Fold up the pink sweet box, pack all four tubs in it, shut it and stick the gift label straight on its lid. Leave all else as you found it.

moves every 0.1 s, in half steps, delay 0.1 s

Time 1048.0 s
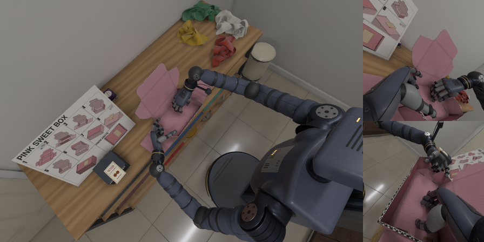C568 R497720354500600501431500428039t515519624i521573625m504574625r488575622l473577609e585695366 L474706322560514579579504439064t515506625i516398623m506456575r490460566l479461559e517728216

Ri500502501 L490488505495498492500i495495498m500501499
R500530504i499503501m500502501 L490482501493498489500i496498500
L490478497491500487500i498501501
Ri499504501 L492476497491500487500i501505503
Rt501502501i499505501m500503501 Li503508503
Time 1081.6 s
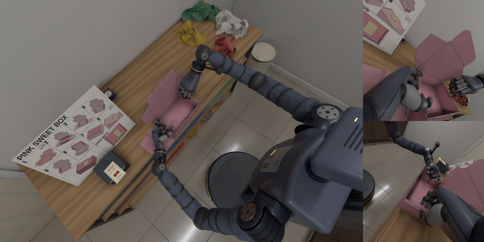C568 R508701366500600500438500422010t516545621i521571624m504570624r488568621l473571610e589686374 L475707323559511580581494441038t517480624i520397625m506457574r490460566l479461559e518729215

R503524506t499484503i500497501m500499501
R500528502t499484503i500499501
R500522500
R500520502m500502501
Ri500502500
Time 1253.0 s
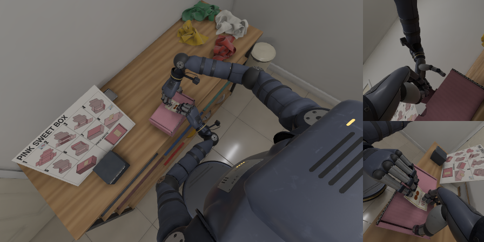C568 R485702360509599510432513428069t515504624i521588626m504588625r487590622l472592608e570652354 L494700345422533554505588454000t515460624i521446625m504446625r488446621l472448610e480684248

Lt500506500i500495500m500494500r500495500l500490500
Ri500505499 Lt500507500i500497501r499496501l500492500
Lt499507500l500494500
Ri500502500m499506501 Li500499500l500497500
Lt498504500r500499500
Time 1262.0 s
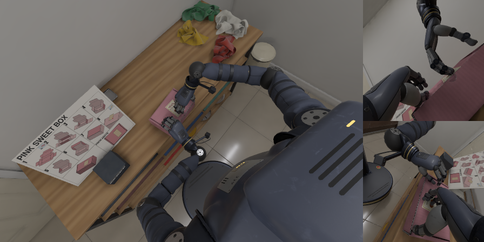C568 R502702349509599510432514428073t515504624i520590625m507596625r487590622l472592608e589654355 L477702326434551555526585454008t515463623i521440625m504440625r487439622l472437610e463685228

R465510536m499494501 Lt501518503
R465510536 Lt501519503
R465510536m498498501
R463508534 Lt501520503
R463508534m498502501
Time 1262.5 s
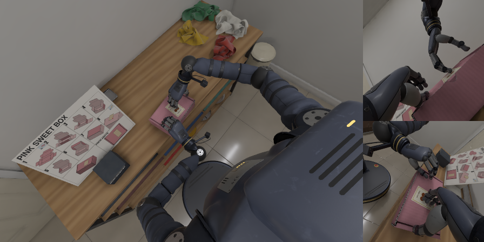C568 R493702357509599510432514428068t515504624i521589625m506586625r487590622l472592608e580653355 L477702326434550555526585454009t515464623i521440625m504440625r487439622l472437610e463685228

R477508534m497504501 Lt501521503
R499508534m497505501
R520510522m497505501 Lt501522503
R532512503m497504501
R539512484m499500501
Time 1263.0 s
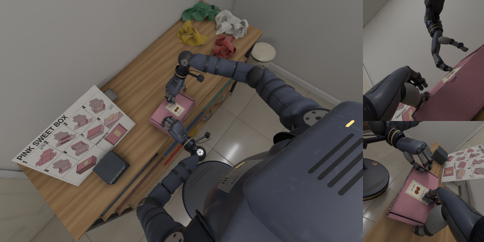C568 R491702363509599510432514428072t515504624i521590625m502592625r487590622l472592608e575652356 L477702326434550555526585454010t515464624i521440625m504440625r487439622l472437610e463685228

R542512476m500499501 Lt502523503
R541512472m501499501
R539512472m501499501e542500500
R539512472 Lt502523503
R540512474m502500501 Lt502524503
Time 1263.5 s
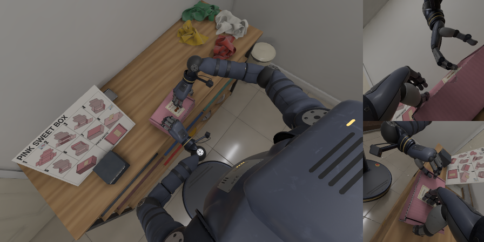C568 R501702356509599511431514429070t515504624i521590625m501590625r487590622l472592608e586653356 L477702327434550555526585454011t515465624i521440625m504440625r487439622l472437610e463684228

R525512473
R503512472m503500500
R485510469 Lt502524503
R477508468m503505501
R475508470m502507501
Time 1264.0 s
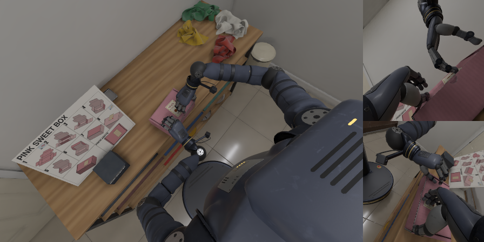C568 R503703348509599511431514429067t515504624i520588625m504584625r487590622l472592608e591654355 L477702327434550555526585454011t514466625i521440625m504440625r487439622l472437610e463684228

R475508470
R472508483i501502500m501509501 Lt503524502
R466506505i501502501m500510502
R462506524m499511502
R461506532m499510502
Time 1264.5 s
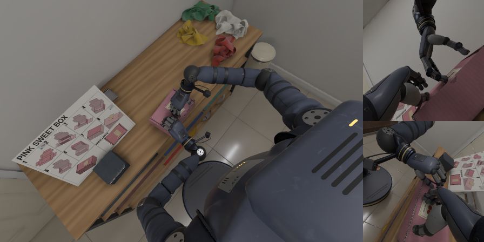C568 R496702344510599510432515428068t515504624i523588626m506586625r487590622l472592608e584655354 L477702327434550555526585454011t515466625i521440625m504440625r487439622l472437610e463684228

R457506537i498503500m499510501 Lt503525501
R461508534i499500500m498508501
R463510534
R463508534i499499499m497504501
R475510535 Lt502524503
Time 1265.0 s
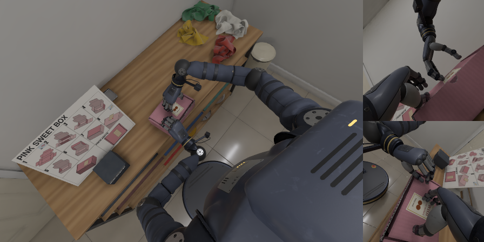C568 R486702352509599510432514428072t515504624i521590626m506593625r487590622l472592608e573654354 L477702327433550555526585454012t515467623i521440625m504440625r487439622l472437610e463684228

R497510532m497501501
R515512533m497499501
R524512534m497496501 Lt502523503
R526512536m498493500
R526512534m499491500
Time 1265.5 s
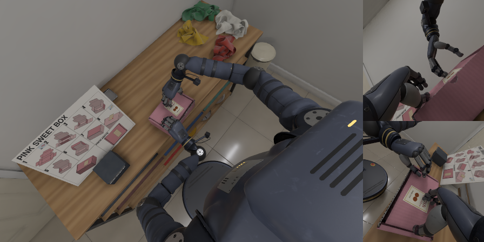C568 R487702359509599510432513428074t515504624i521589625m503598625r487590622l472592608e571652354 L477702327434550555526585454012t515467624i521440625m504440625r487439622l472437610e463684228

R521502526m500490500
R512484517m501491501
R510468517 Lt502522502
R517462524m501500500 Lt503522502
R526462534m501502500 Lt503522503
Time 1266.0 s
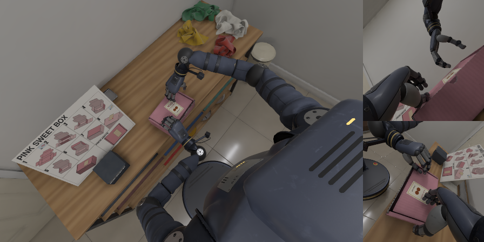C568 R491697364510599511432515428069t515504624i521589625m503587626r487590622l472592608e574650356 L477702327434550555526585454012t515467624i521440625m504440625r487439622l472437610e463684228

R530464539e522474516
R523472532
Lt503522503
hold
hold
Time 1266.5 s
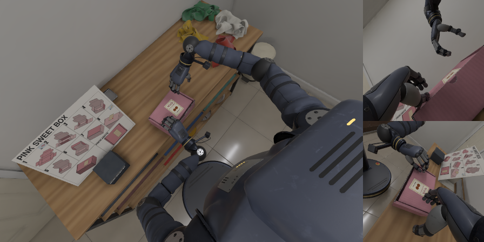C568 R497691371510599511432515428070t515504624i521589625m504589626r487590622l472592608e578645359 L477702327434550555526585454012t515466624i521440625m504440625r487439622l472437610e463684228

R498500502
hold
R498500504
hold
Lt504522502
hold
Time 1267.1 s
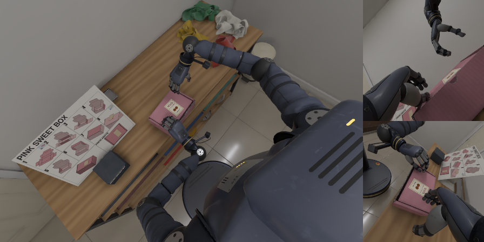C568 R496690371511599511432515428070t515504624i521589625m504589626r487590622l472592608e578645359 L477702327434550555526585454011t515466624i521440625m504440625r487439622l472437610e463684228

hold
L504514498
L508514495
L513514493
L513514493
L510514495
L506514497
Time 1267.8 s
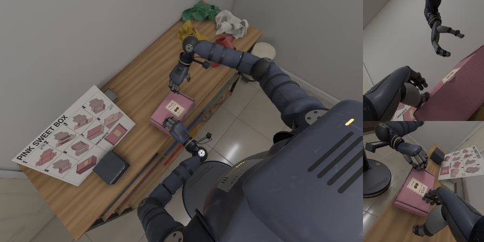C568 R496690371511599511432515428070t515504624i521589625m504589626r487590622l472592608e578645359 L479702325434550555526585454011t515466624i521440625m504440625r487439622l472437610e464685228

hold
hold
L502504500
L500494500t504523502
L499480494
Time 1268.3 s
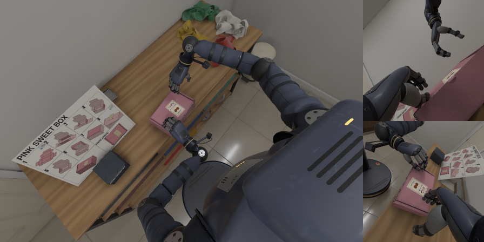C568 R496690371511599511432515428070t515504624i521589625m504589626r487590622l472592608e578645359 L479701325434550555526585454014t516469625i521440625m504440625r487439622l472437610e464685228

L501468486t502517501e483492496
L498458482t500510501
L498456484t498495500
L499472490t497484499
Lt497482498
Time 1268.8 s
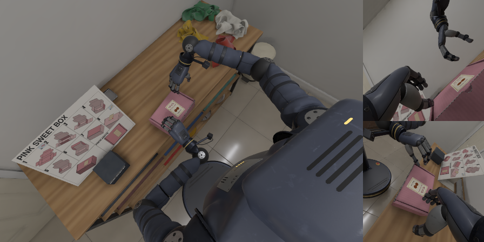C568 R496690371511599511432515428070t515504624i521589625m504589626r487590622l472592608e578645359 L479692322434551555527584453029t517483626i521440625m504440625r487439622l472437610e460683226

R500502500
Lt499493499
hold
hold
L502500498
hold
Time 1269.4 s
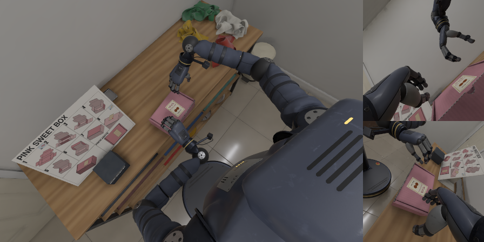C568 R496691371511599511432515428070t515504624i521589625m504589626r487590622l472592608e578645359 L479692322434551555527584453012t515467624i521440625m504440625r487439622l472437610e460683226

L502500498
hold
hold
L500500500
R513480505500502500500t500495500i500505500m500506500r500505500l500504498 L495482490t500509500i500491500m500491500r500491500l500492500
R534448517500504500500 L485452473t500517500i500483500m500484500r500486500l499485500
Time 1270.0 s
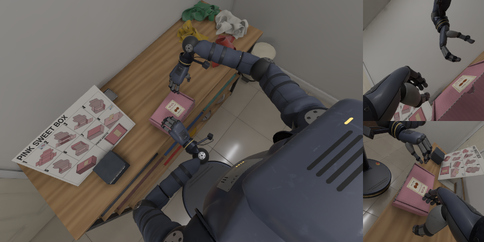C568 R496691371511599511432515428070t515504624i521589625m504589626r487590622l472592608e578645359 L479692322434551555527584453012t515467624i521440625m504440625r487439622l472437610e460683226

R557434522500514500500 L473438456t500525500i500476501m500481501r500480500l500477500
R574448519500526500500 L464446441500500498500t500522500i500478500m500478500r500478500l500482500e451474455
R580468516500534500500 L455464432498500496500r500485500l501489499
R580478516500536500500 L449478429495500494500r500491500l501496499
R578482514500536500500 L444486427495500494500l500497499
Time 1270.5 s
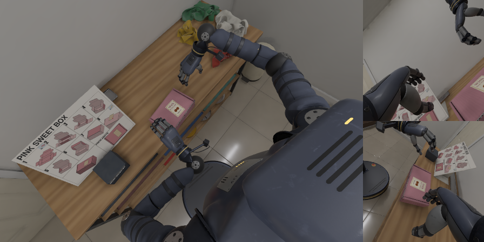C568 R511678376512599510421515441080t515500624i521594625m504595626r487595622l473592608e594641361 L471679309435553555528583452066t515493625i521412625m504413625r487413622l472412610e450678215

R576482514500536500500 L444488427497500494500e454448420
R559486510498528498500 L458490442
R531492505498514498500 L479494472
hold
R498502502500500500500
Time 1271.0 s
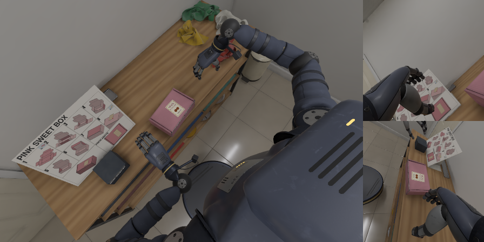C568 R528674379514599506408515464080t515499624i521594625m504595626r487595622l473592608e613637358 L460676294437556554531581451070t515496625i521410625m504410625r487410622l472409609e441668198

L500502502
hold
hold
hold
R500500498
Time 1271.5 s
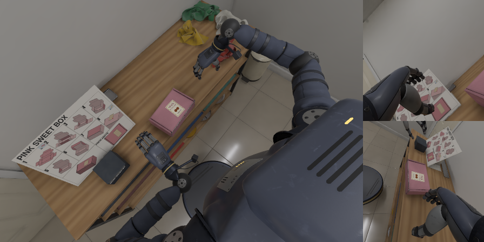C568 R528674379514599506408515464080t515499624i521594625m504595626r487595622l473592608e613637358 L460677294437556553531581451070t515496625i521410625m504410625r487410622l472409609e441668198

L500500500
hold
R502500500
hold
hold
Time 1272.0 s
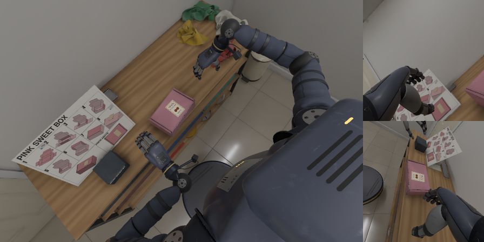C568 R528674379514599506408515464080t515499624i521594625m504595626r487595622l473592608e613637358 L460677294437556553531581451070t515496625i521410625m504410625r487410622l472409609e441668198

hold
hold
hold
hold
hold
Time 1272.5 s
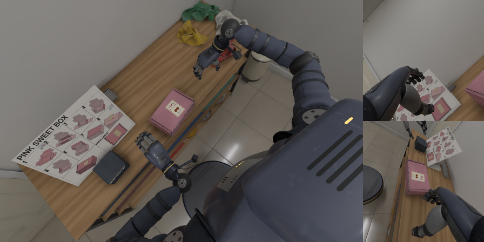C568 R528674379514599506408515464080t515499624i521594625m504595626r487595622l473592608e613637358 L460677294437556553531581451070t515496625i521410625m504410625r487410622l472409609e441668198

hold
hold
hold
hold
hold
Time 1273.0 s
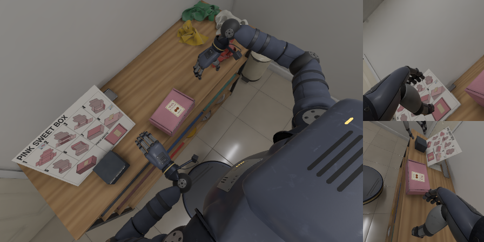C568 R528674379514599506408515464080t515499624i521594625m504595626r487595622l473592608e613637358 L460677294437556553531581451070t515496625i521410625m504410625r487410622l472409609e441668198

done
